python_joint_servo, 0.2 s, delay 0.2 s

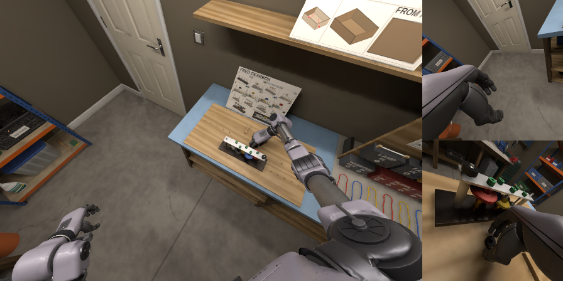R joints 22 36 48 71 -85 -104, 425 -495 30, 0 1 -100, 26 97 1, 36, tips 15 21 124, 23 72 125, 5 71 125, -11 40 66, -27 38 59. L joints -9 36 122 26 -72 19, 441 389 207, 0 0 -100, -100 0 0, 44, tips 15 -18 124, 23 -76 126, 5 -76 125, -13 -76 122, -34 -77 109. Torso joints 797. Base. Head -29 62. Camera 216 -32 871, 41 -23 -88, -49 -87 0
right.servo_j([0.388, 0.626, 0.846, 1.235, -1.485, -1.817])
right.gripper.move(0.036)
right.move_thumb(0.015, 0.021, 0.124)
right.move_index(0.023, 0.072, 0.125)
right.move_middle(0.005, 0.071, 0.125)
right.move_ring(-0.011, 0.040, 0.066)
right.move_little(-0.027, 0.038, 0.059)
left.servo_j([-0.150, 0.632, 2.130, 0.447, -1.260, 0.334])
left.gripper.move(0.044)
left.move_thumb(0.015, -0.018, 0.124)
left.move_index(0.023, -0.076, 0.126)
left.move_middle(0.005, -0.076, 0.125)
left.move_ring(-0.013, -0.076, 0.122)
left.move_little(-0.034, -0.077, 0.109)
torso.move(0.797)
base.move(0.000, 0.000, 0.000)
head.move(-0.512, 1.081)

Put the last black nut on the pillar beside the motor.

right.servo_j([0.393, 0.622, 0.835, 1.229, -1.480, -1.824])
right.gripper.move(0.023)
right.move_thumb(0.015, 0.027, 0.124)
right.move_index(0.023, 0.067, 0.125)
right.move_middle(0.005, 0.063, 0.125)
right.move_ring(-0.011, 0.040, 0.065)
left.servo_j([-0.150, 0.633, 2.130, 0.448, -1.260, 0.335])
left.move_thumb(0.014, -0.017, 0.124)
left.move_index(0.024, -0.076, 0.126)
left.move_ring(-0.014, -0.076, 0.122)
left.move_little(-0.035, -0.077, 0.109)
head.move(-0.510, 1.079)
